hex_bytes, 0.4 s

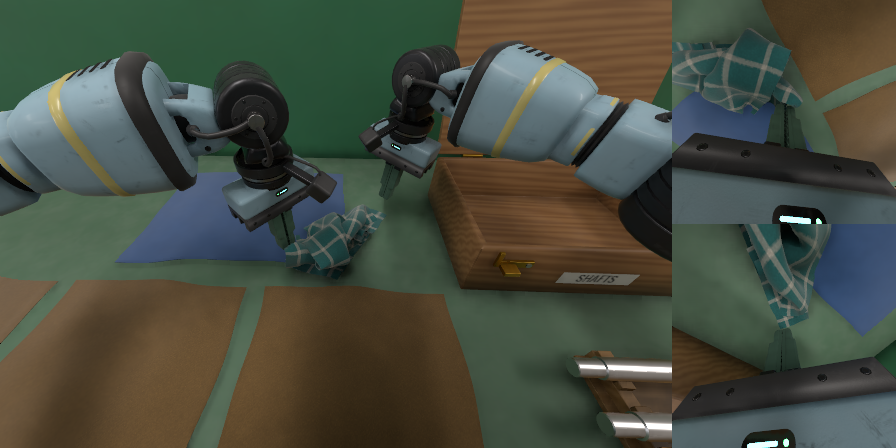R 98 306 436, -12 99 9, -77 -15 62, 0. L -80 306 305, 4 100 5, -71 7 -70, 3. Base. Head 0 42. Camera 1229, 0 67 74, 100 0 0

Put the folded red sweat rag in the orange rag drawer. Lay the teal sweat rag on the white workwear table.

81F7CC7C17FB817877ED58087D37428047F8776F74800800800800800
